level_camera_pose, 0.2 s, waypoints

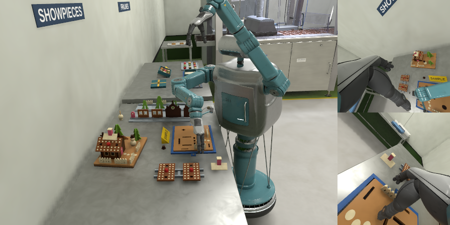R 118 677 1157, 0 100 1, -4 1 -100, 95, tips 15 -8 124, 24 102 125, 6 102 126. L 123 187 1287, -5 100 -4, 75 6 66, 96, tips 15 12 123, 21 -106 124, 4 -106 125. Base. Camera 711, -2 39 92, 100 6 0
R529669539500600501496501400095t500500500i500500500m500500500 L531547572495600496575506566096t500500500i500500500m500500500 B500500500

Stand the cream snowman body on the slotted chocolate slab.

R529669539500600501496501400096t500496499i500504499m501504499 L531547572496600496574505567096 B500501500
